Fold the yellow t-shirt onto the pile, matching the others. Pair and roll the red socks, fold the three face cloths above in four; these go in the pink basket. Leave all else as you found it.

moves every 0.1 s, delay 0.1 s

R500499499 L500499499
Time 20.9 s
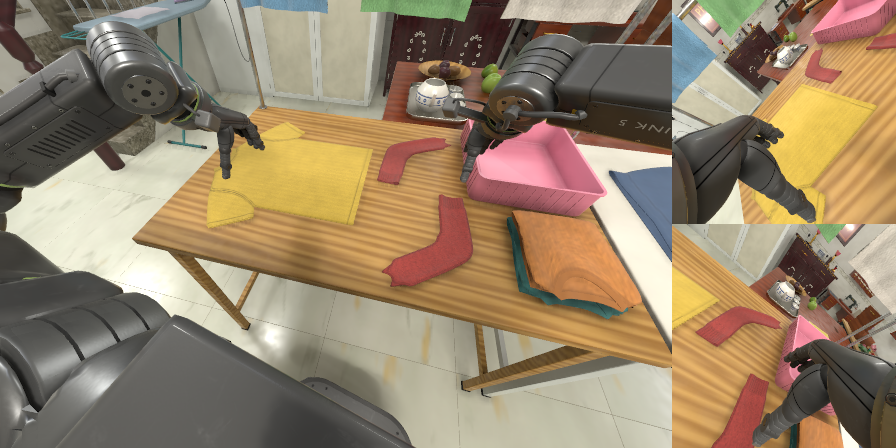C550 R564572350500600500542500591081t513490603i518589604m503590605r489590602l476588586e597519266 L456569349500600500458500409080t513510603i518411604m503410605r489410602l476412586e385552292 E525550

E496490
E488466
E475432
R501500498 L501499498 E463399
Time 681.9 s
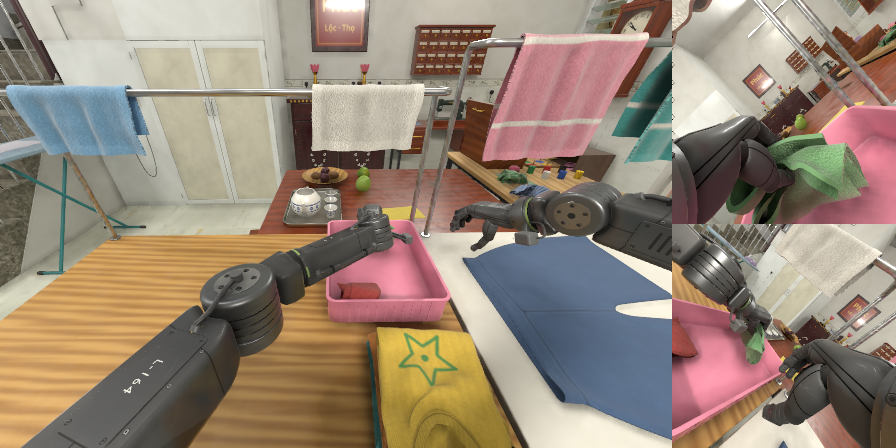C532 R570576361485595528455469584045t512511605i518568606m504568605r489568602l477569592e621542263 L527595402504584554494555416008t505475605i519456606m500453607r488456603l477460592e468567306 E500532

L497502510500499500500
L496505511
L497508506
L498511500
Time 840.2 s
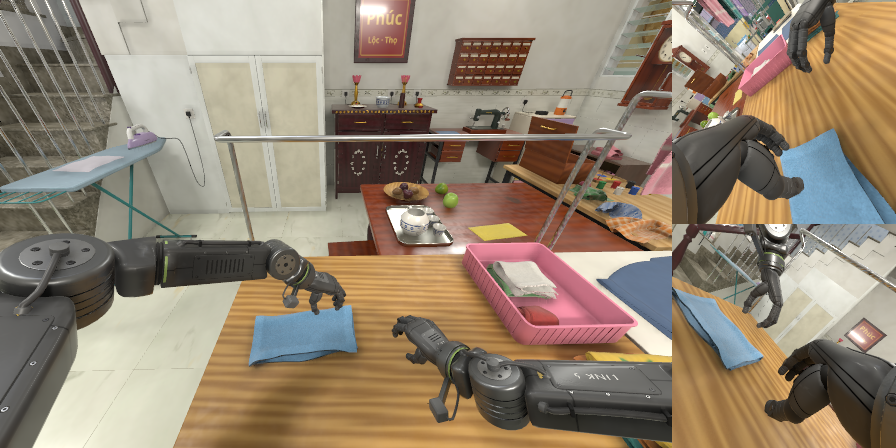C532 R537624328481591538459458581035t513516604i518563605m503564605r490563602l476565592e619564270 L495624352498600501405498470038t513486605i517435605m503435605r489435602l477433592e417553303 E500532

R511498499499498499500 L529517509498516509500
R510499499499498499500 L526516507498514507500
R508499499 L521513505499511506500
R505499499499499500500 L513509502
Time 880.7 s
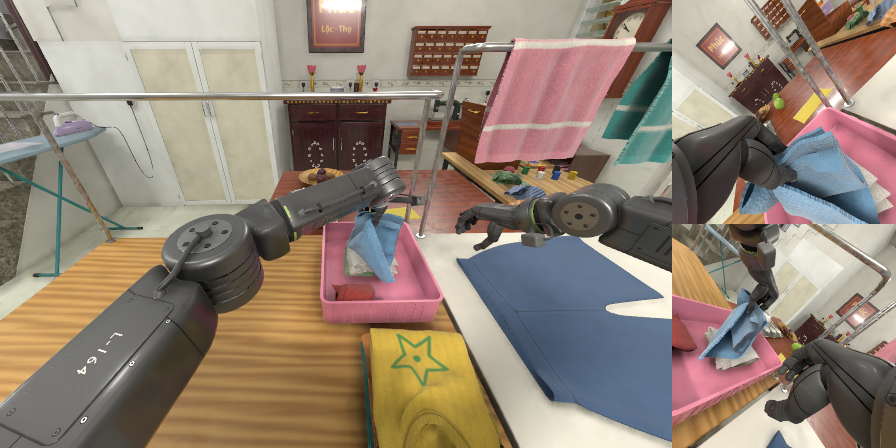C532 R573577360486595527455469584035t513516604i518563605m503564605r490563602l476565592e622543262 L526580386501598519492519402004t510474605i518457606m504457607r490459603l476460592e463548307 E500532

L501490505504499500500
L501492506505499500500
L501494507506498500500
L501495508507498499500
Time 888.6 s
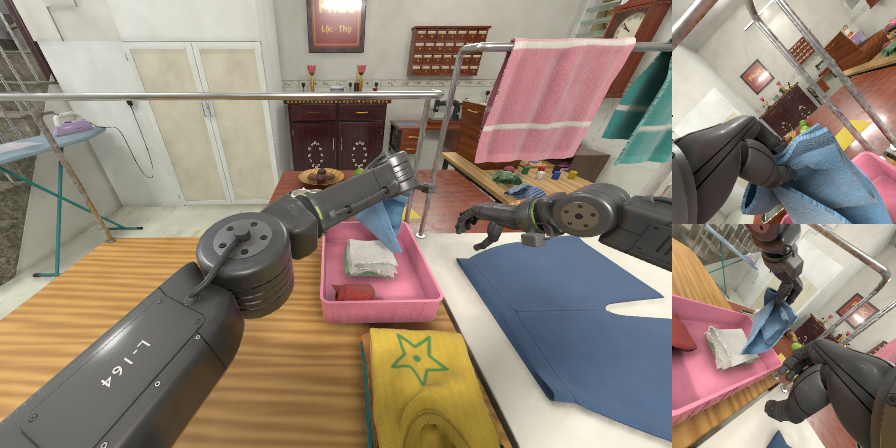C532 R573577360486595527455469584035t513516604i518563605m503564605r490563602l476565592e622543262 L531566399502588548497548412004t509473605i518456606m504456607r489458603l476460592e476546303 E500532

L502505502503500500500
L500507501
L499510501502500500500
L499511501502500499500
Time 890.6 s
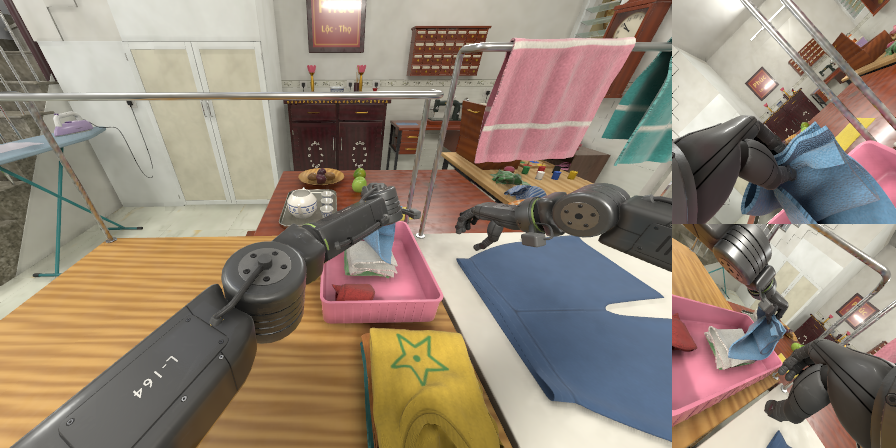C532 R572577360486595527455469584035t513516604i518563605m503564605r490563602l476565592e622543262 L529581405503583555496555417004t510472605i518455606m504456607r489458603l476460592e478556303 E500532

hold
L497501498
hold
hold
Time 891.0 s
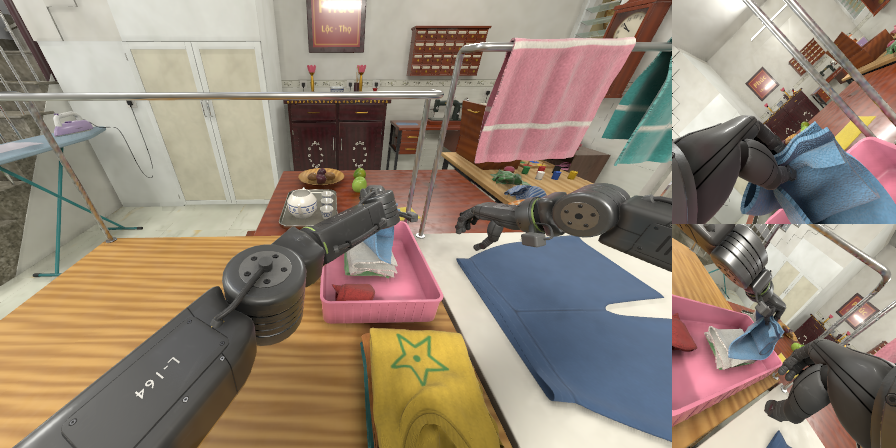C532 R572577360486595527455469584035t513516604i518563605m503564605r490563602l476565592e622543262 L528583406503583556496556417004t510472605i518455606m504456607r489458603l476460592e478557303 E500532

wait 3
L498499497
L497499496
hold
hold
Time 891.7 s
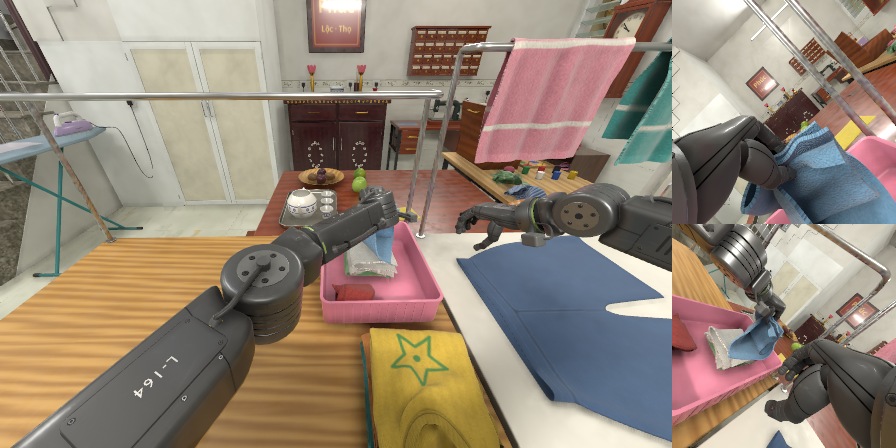C532 R572577360486595527455469584035t513516604i518563605m503564605r490563602l476565592e622543262 L528583406503583556496556417004t510472605i518455606m504456607r489458603l476460592e477557303 E500532

hold
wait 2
L498500497
L497502496
L496505495500501499500
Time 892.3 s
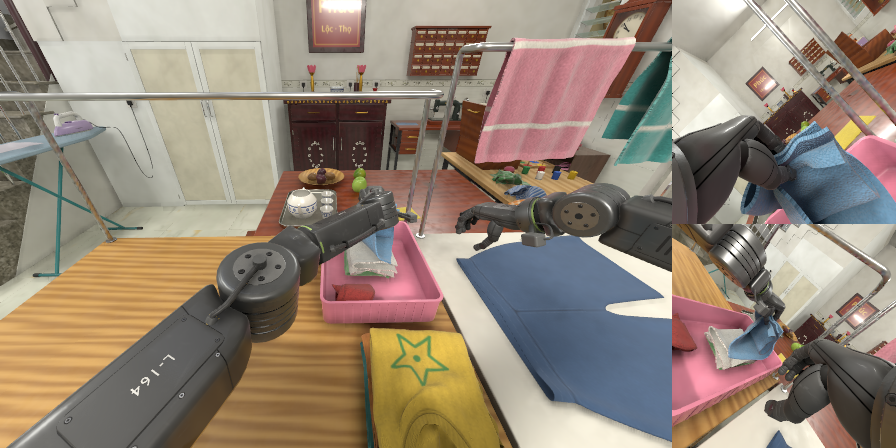C532 R572577360486595527455469584035t513516604i518563605m503564605r490563602l476565592e622543262 L528583406503583556496556417004t510472605i518455606m504456607r489458603l476460592e476557304 E500532

L495507494
L495509492499502500500
L495509491e486508505
L496509490499502500500e485509505
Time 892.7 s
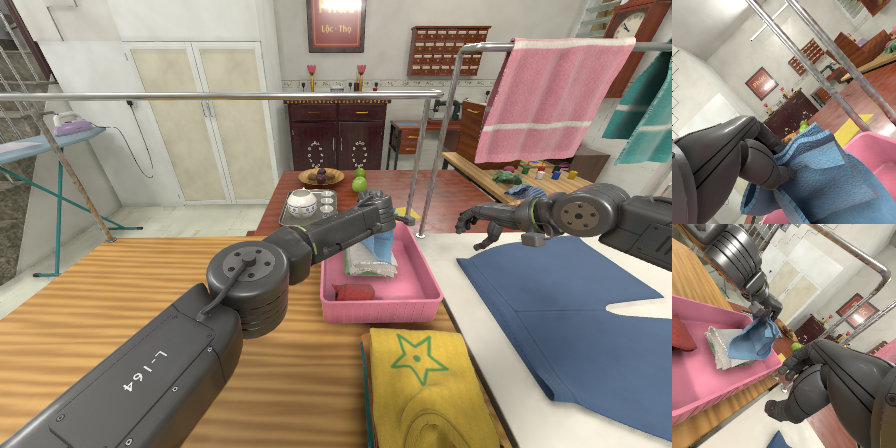C532 R572577360486595527455469584035t513516604i518563605m503564605r490563602l476565592e622543262 L527585405504583555495555417004t510472605i518455606m504456607r489458603l476460592e472557305 E500532

L496508490e487510505
L496506490499501499500e486507503
L496506489499501500500
L496506489499502500500
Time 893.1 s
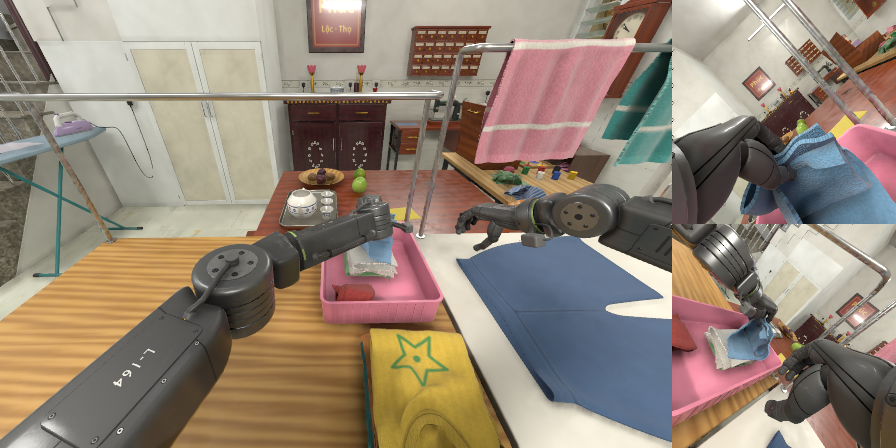C532 R573577360486595527455469584035t513516604i518563605m503564605r490563602l476565592e622543262 L526588402504584554494554416004t510472605i518455606m504456607r489458603l476460592e466560307 E500532

L497506489499502500500
L497507489499502500500
L497507489498501500500
L496507489498501500500
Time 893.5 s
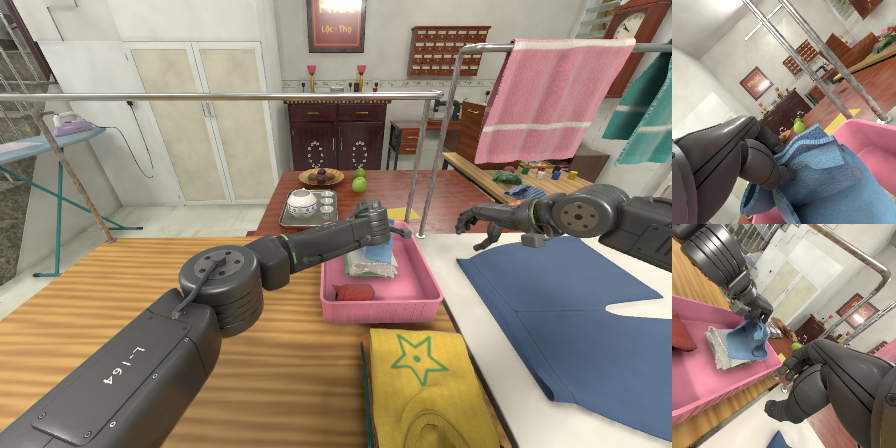C532 R573577360486595527455469584035t513516604i518563605m503564605r490563602l476565592e622543262 L525591399505585553492553416004t510472605i518455606m504456607r489458603l476460592e462561308 E500532

L497507489498501500500
L496507489498501500500
L496507490498501500500
L497507489498501500500
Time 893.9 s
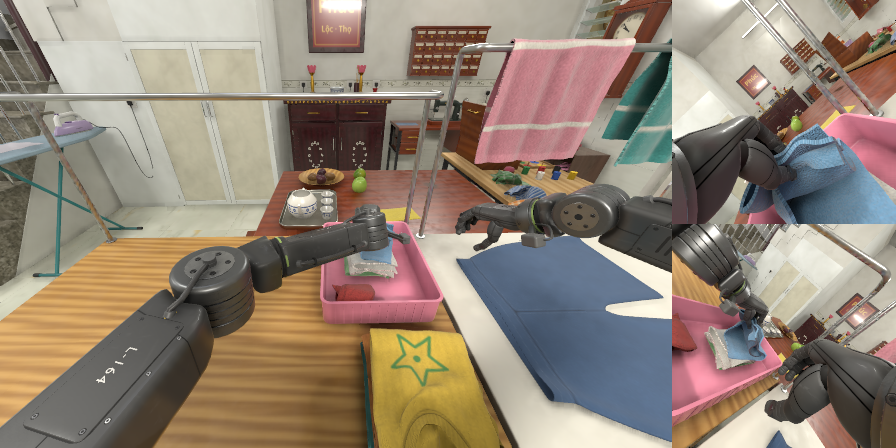C532 R573577360486595527455469584035t513516604i518563605m503564605r490563602l476565592e622543262 L525593396506586551491551415004t510472605i518455606m504456607r489458603l476460592e458562308 E500532

L497507490498501500500
L497507490498501500500
L497507490498501500500
L497506491498501500500
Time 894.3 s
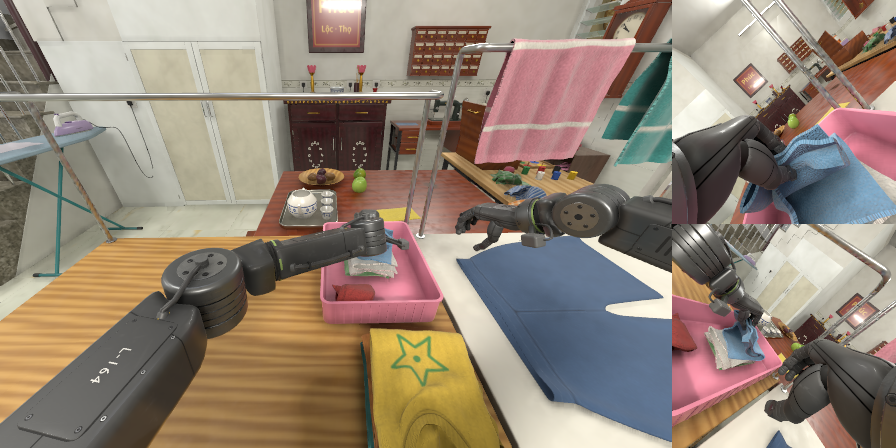C532 R573577360486595527455469584035t513516604i518563605m503564605r490563602l476565592e622543262 L524596393506587549490549414004t510473605i518455606m504456607r489458603l476460592e455563309 E500532

L497504493
L498502495
hold
hold
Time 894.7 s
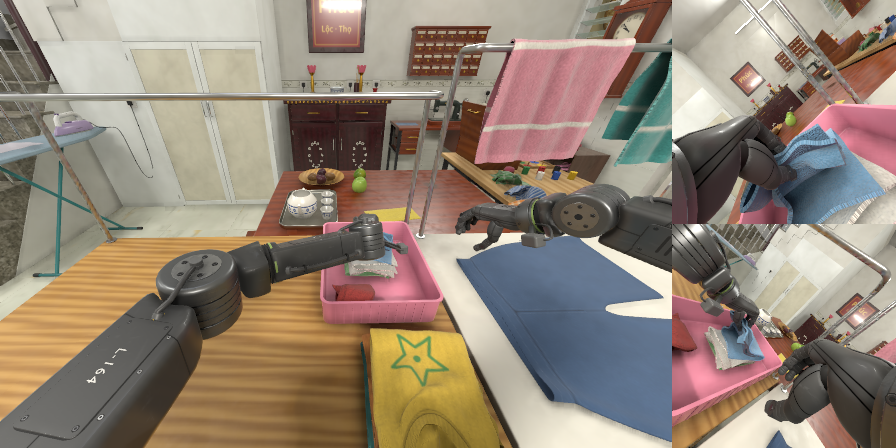C532 R573577360486595527455469584035t513516604i518563605m503564605r490563602l476565592e622543262 L523598391506588547490548413004t510473605i518455606m504456607r490458603l476460592e454563309 E500532

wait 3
L499499499
L499499500
hold
hold
L499499499500500500500
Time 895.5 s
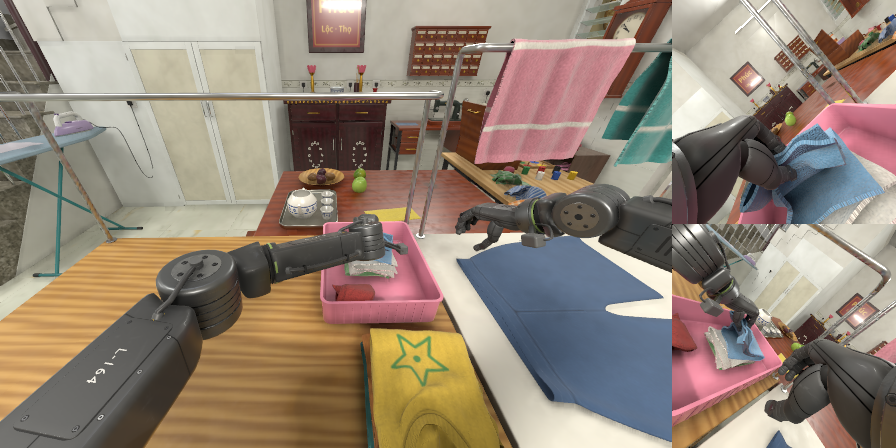C532 R573577360486595527455469584035t513516604i518563605m503564605r490563602l476565592e622543262 L523598391506588547490548413004t510473605i518455606m504456607r490458603l476460592e454563309 E500532

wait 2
L499500498
L499502497499500500500
L498504497
L498505496498500501500
L498506496498500501500
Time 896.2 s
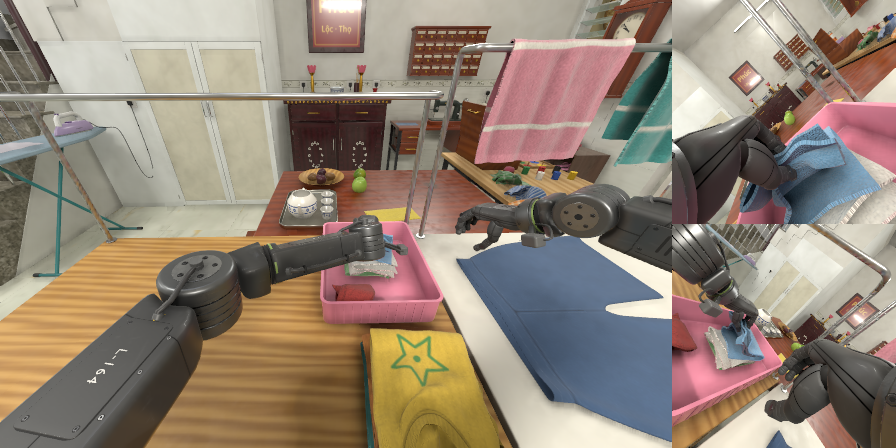C532 R573577360486595527455469584035t513516604i518563605m503564605r490563602l476565592e622543262 L523599391506588546489547412004t510473605i518455606m504456607r490458603l476460592e454564309 E500532

L498507495497500501500
L498507495
L497507495497500500500
L498505496
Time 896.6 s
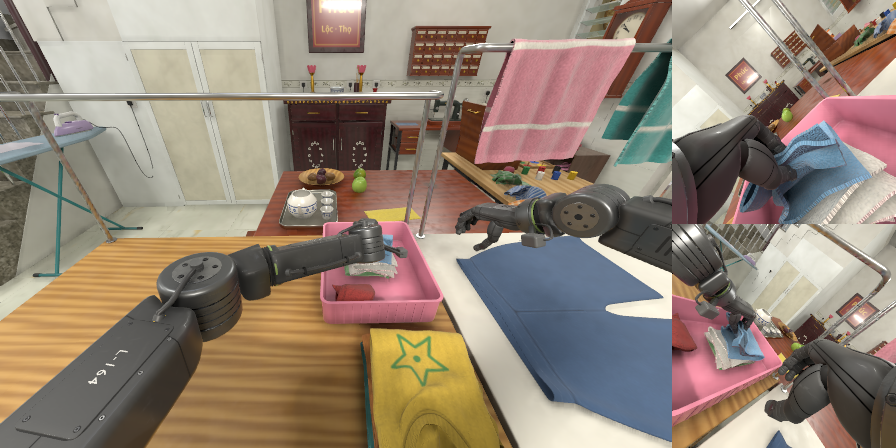C532 R573577360486595527455469584035t513516604i518563605m503564605r490563602l476565592e622543262 L523601389505590544489544411004t510473605i518455606m504456607r490458603l476460592e453564309 E500532

L498504496
L498502497499500500500
hold
hold
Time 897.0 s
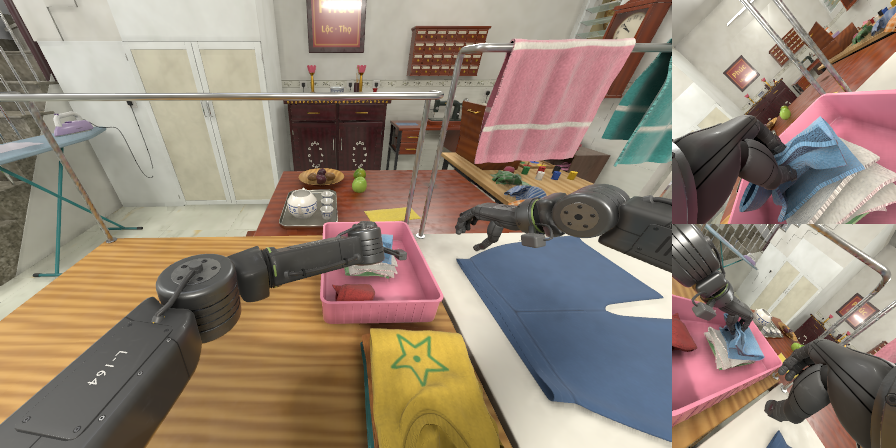C532 R573577360486595527455469584035t513516604i518563605m503564605r490563602l476565592e622543262 L523603389505591542489542410004t510473605i518456606m504457607r490459603l476460592e453565309 E500532

L499499499
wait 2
L499499498t507465483i497521490m500513493
L499499497499500500500t505476490i498511495m499504496r500497499l498494501
Lt503499499i500491501m499487500r499483501l498481502
L499499496498500500500t503514500i500482500m500481500r499476500l500475501
L499499496498500500500t504518500i500479499m501479499r501481499
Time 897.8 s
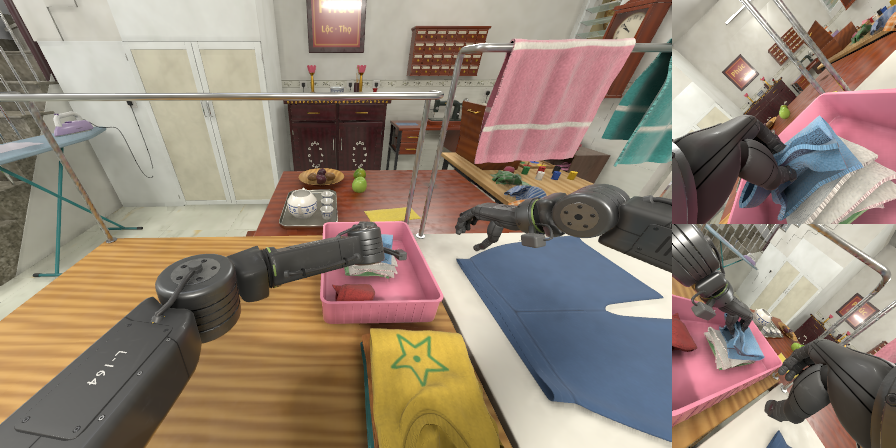C532 R573577360486595527455469584035t513516604i518563605m503564605r490563602l476565592e622543262 L523603388505591541489542410007t509473605i517453607m503452607r489453603l475453593e453565309 E500532

L498499495497499500500t503518499i500482497m500485498r501491499
L498499495497499501500t500508499i500492498m500493498r501495499l502494498
L498499495497500501500t500501500i500498500l501495499
L499499495497500501500m500501500
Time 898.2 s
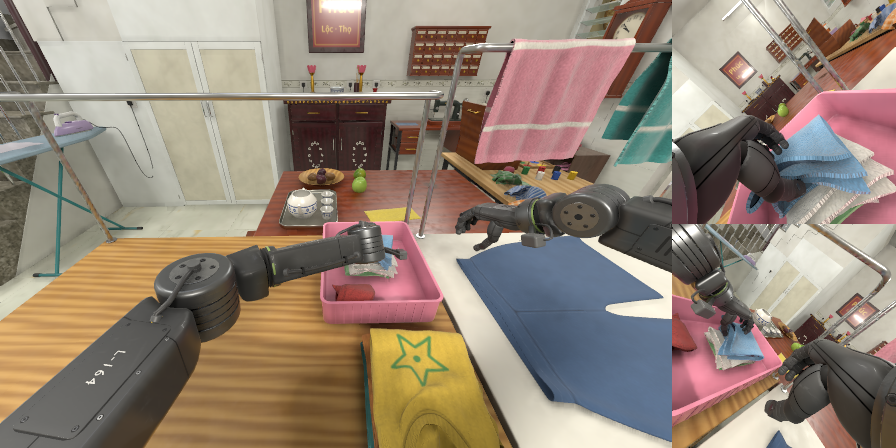C532 R573577360486595527455469584035t513516604i518563605m503564605r490563602l476565592e622543262 L523603387505592539489539409046t513491604i518431605m503432605r490435602l476434593e453565309 E500532

L499499495e500494500
L498499496497500500500t500499500e500495500
L498499496
L498499496497500500500
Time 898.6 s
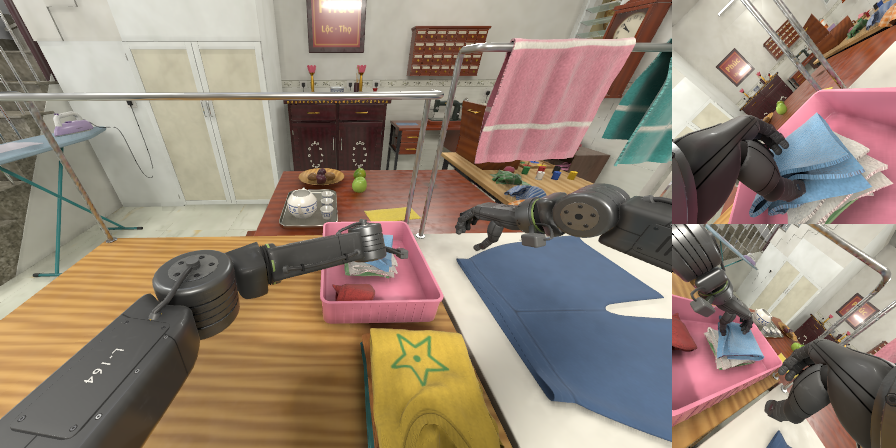C532 R573577360486595527455469584035t513516604i518563605m503564605r490563602l476565592e622543262 L522602386504593536489536408044t513489605i518432606m503433605r490432602l477430592e452563309 E500532

L499499495
L499499495498500500500
L499499496498500500500
hold
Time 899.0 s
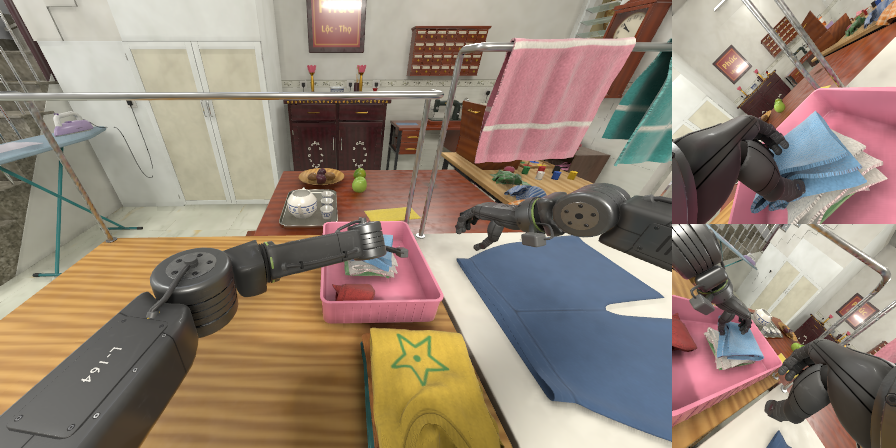C532 R573576360486595527455469584035t513516604i518563605m503564605r490563602l476565592e622543262 L522603385504594534489534407044t513489604i518432606m503433605r490432602l477430592e452563309 E500532

hold
hold
hold
L499498495498500500500
L498496492497500500500
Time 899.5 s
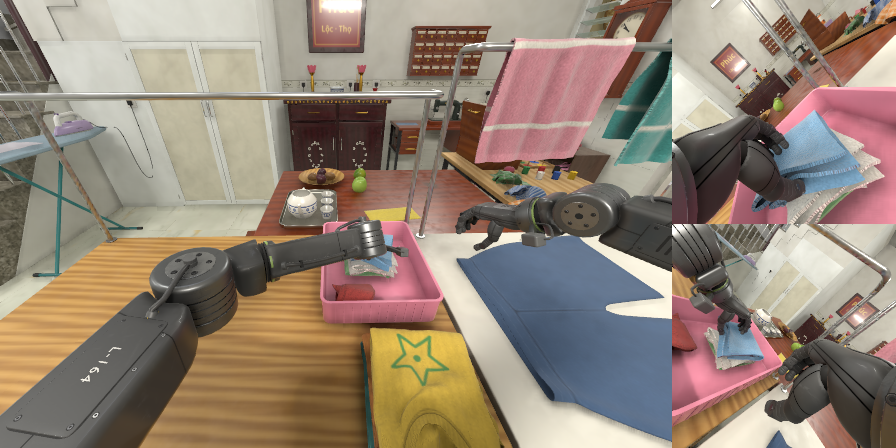C532 R573576360486595527455469584035t513516604i518563605m503564605r490563602l476565592e622543262 L522602384504595532489533406044t513489604i518432606m503433605r490432602l477430592e452562309 E500532

L497493488495500501500
L496489487493500501500
L495486486493500501500
L494483487494500500500
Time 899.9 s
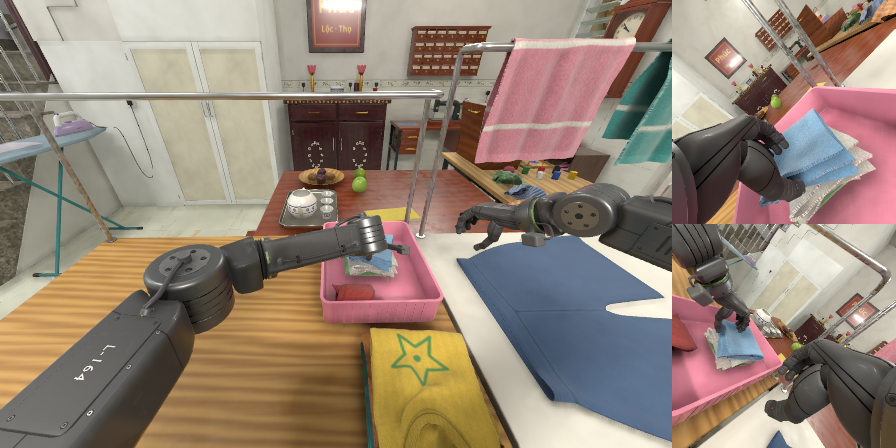C532 R573576360486595527455469584035t513516604i518563605m503564605r490563602l476565592e622543262 L522601381503596527488527405044t513489604i518432606m503433605r490432602l477430592e451561309 E500532

L493481488
L492481489
L490482489500501500500
L488484490501501500500
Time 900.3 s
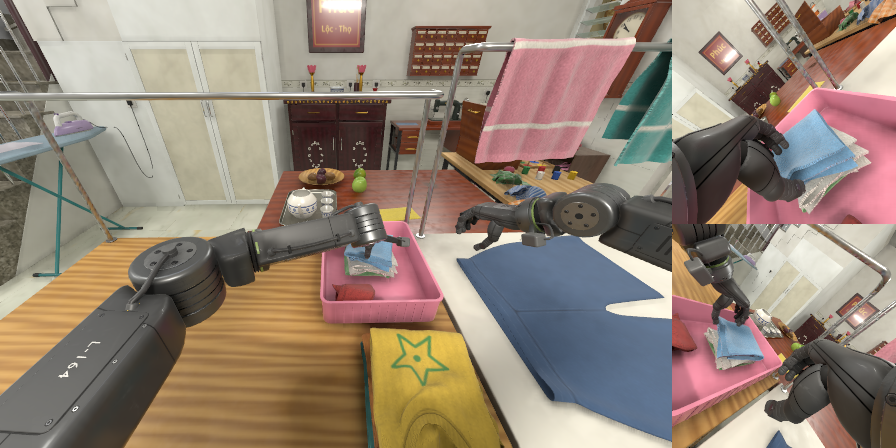C532 R573576360486595527455469584035t513516604i518563605m503564605r490563602l476565592e622543262 L520595378503597523489524404044t513489604i518432606m503433605r490432602l477430592e448558309 E500532

L487484490502501500500
L485485490502501500500
L484486490502501500500
L482486491503502500500e479491498
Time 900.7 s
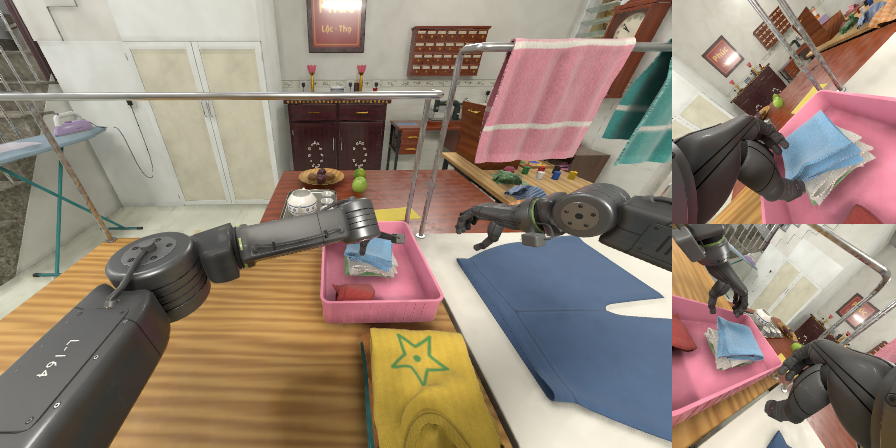C532 R573576360486595527455469584035t513516604i518563605m503564605r490563602l476565592e622543262 L516591375503597525487525404044t513489604i518432606m503433605r490432602l477430592e442556309 E500532

L481487491
L480488492503501500500
L482490493502501499500
L485492494
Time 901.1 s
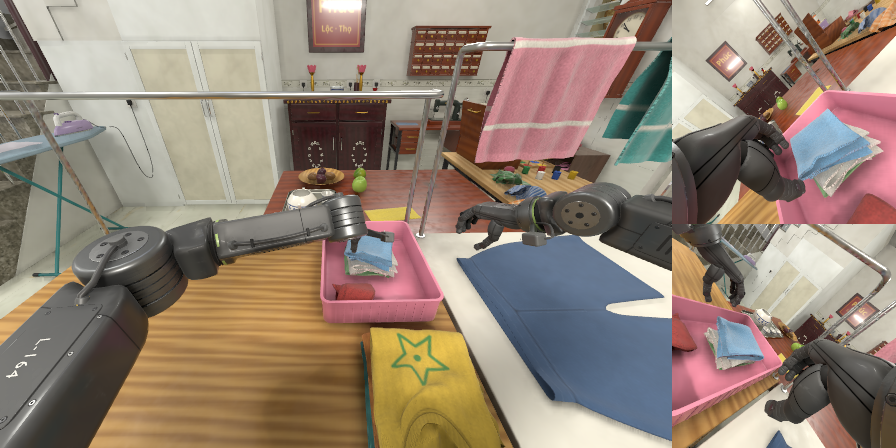C532 R573576360486595527455469584035t513516604i518563605m503564605r490563602l476565592e622543262 L511587373504596528486528405044t513489604i518432606m503433605r490432602l477430592e435553308 E500532

L490495496
L494497497
hold
hold
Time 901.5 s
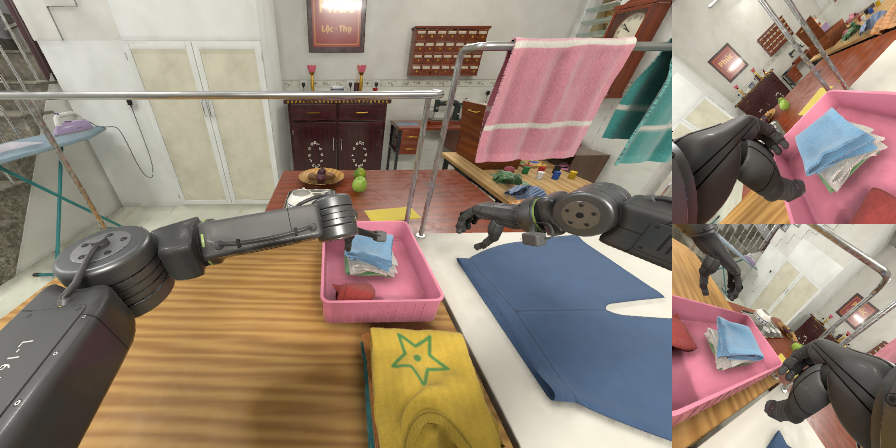C532 R573576361486595527455469584035t513516604i518563605m503564605r490563602l476565592e622543262 L508585372505596529486529405044t513489604i518432606m503433605r490432602l477430592e431553308 E500532

hold
R500497497t500494500i500506500m500506500r500506500l500506500 L492496497501500500500t500506500i500495500m500494500r500494500l500495500
R501495494501501500500t500488500i500511500m500511500r500512500l500511500 L485493494t500512500i500489500m500488500r500488500l500492499
R504493491501502501500t500484500i500516500m500516500r500515500l500515498 L475488490502501500500t500516500i500484500m500484500r500485500l500489497
R505491488502503501500t500483500i500517500m500517500r500515500l500514495 L467484487503501500500t500517499i500484499m500484500r500483500l500490496
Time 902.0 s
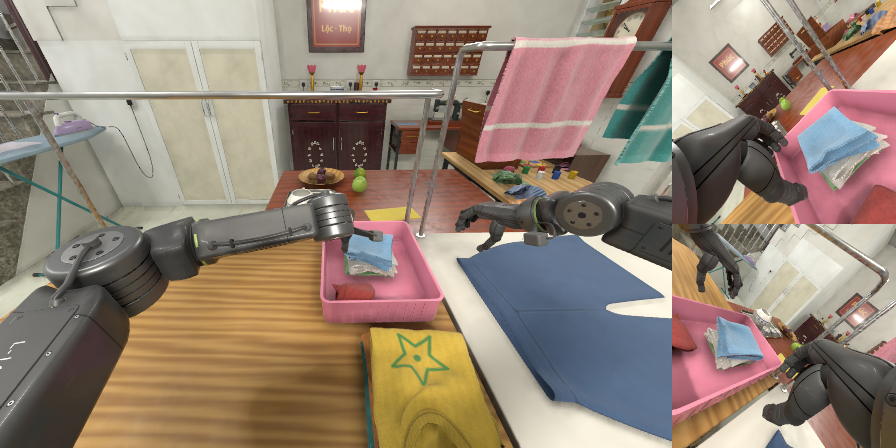C532 R573576360486595528455469584051t513508605i518571605m503571605r490572602l476574592e622543261 L505584371505595529486530406059t513496605i518424606m503425605r490424602l477423591e429553307 E500532

R506490487502503501500t500484499i500512500m500516500r500513500l501509496 L461482485504501500500m500489500
R506489486502503501500r500508500 L458481484i500496499m500494500r500494500l500494497e459492484
R506489486502503501500i500504499r500506500l500506497 L457482483503501499500l499495497e458491481
R506489487i500503499r500504500 L457483483503501499500e458494479
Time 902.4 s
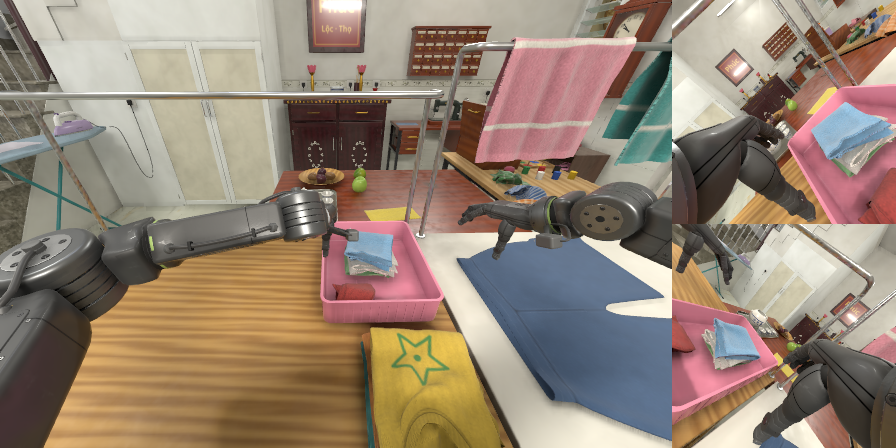C532 R575573356485594530458467585081t513491604i518586605m503589606r490587602l477585587e624545257 L494579367505594533485533407080t513510603i518412605m503411605r490410602l477414587e418552304 E500532

R505489487502503501500 L457484482503501499500e459496477
R505489488 L457484483503500500500l500498499e461497476
R504490488502503501500 L457486482503500500500e462498474
R504490488502503501500 L457486482503500500500e463499472
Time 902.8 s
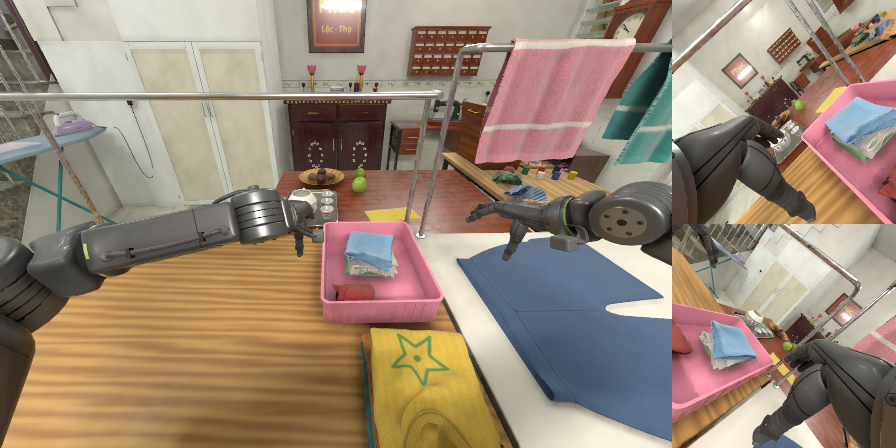C532 R577570353485594532461465585081t513490603i518589604m503590606r490590602l477588586e626547253 L481574362506593536484537408080t513510603i518411604m503411605r490410602l477413586e405550297 E500532

R503490488502503501500 L456487482e464500470
R502490488502503500500 L456487482502500500500e464499467
R502490489502503500500 L456488482502500500500
R502490489502503500500 L456488482
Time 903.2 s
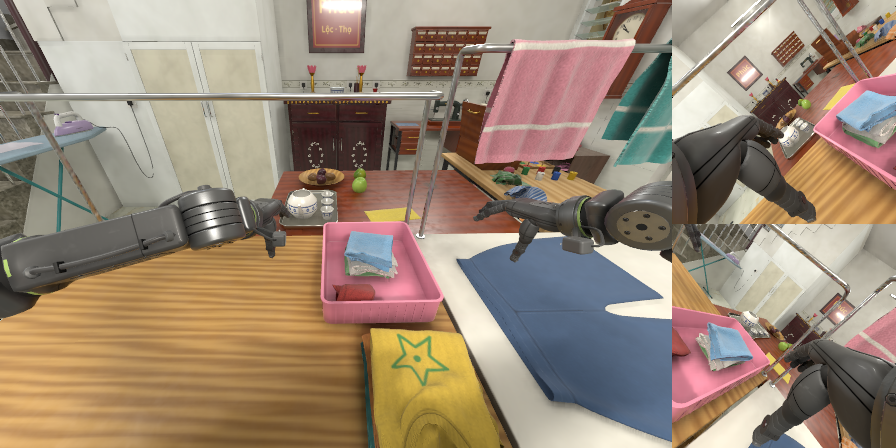C532 R579567350486593535464462585081t513490603i518589604m503590606r490590602l477588586e627548249 L468570357506592539484539410080t513510603i518411604m503411605r490410602l477412586e394550288 E500532

R503490490502503501500 L456488481502500500500
R503490490502503501500 L456489481
R502491490501503501500 L456489480502500500500
R502491490501503501500 L456490480
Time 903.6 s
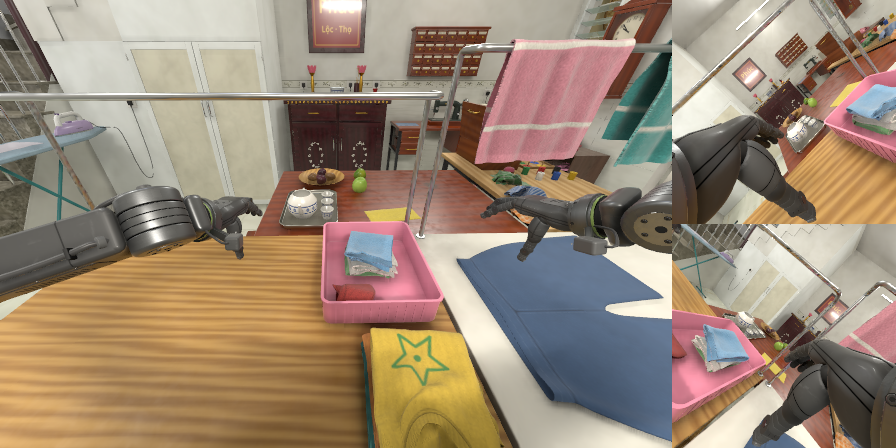C532 R580564347486592537467460586081t513490603i518589604m503590606r490590602l477588586e628550247 L455567351507591541484541410080t513511603i518411604m503411605r490410602l477412586e384550276 E500532

R501491490502503501500 L456490480502500499500
R501491491502503500500 L457492481
R500492492502503500500 L462493483502500499500
R500494494 L470495486
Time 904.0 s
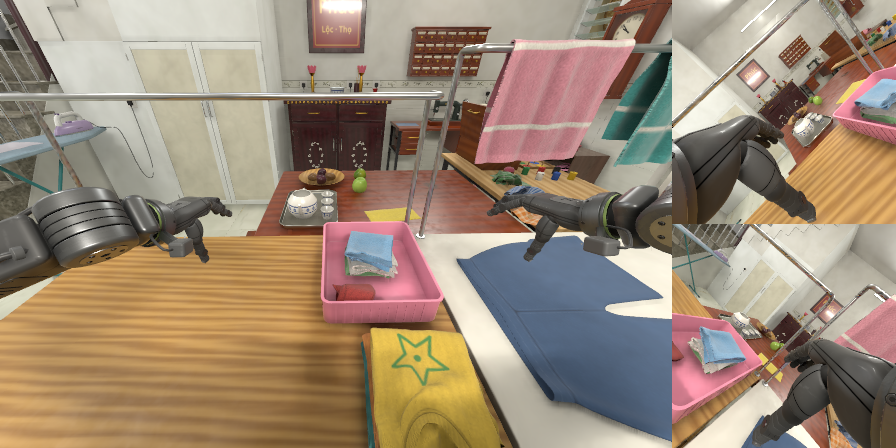C532 R580562344487591539470459586081t513490603i518589604m503590606r490590602l477588586e628551244 L441564346507590543484543411080t513511603i518411604m503411605r490410602l477412586e376552263 E500532

R500496496 L481497491
L490498495
hold
hold
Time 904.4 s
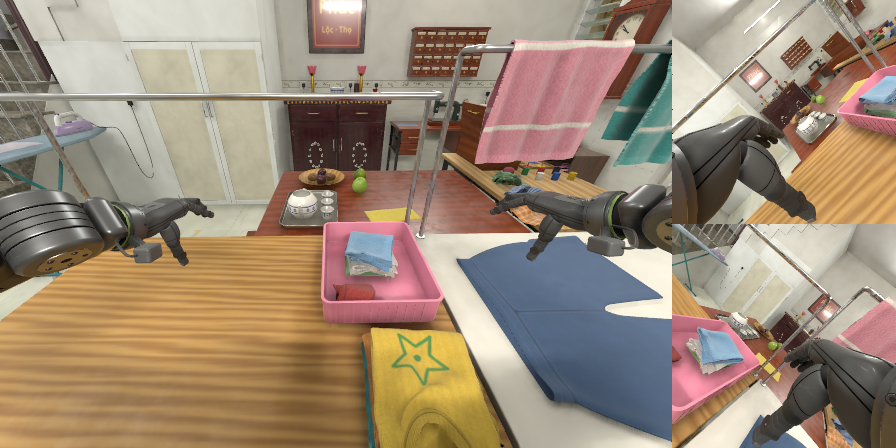C532 R580561343487591540472458586081t513490603i518589604m503590606r490590602l477588586e629552244 L435563343508590544484544412080t513511603i518411604m503411605r490410602l477412586e373553254 E500532

hold
hold
hold
L500500499
hold
L501500499
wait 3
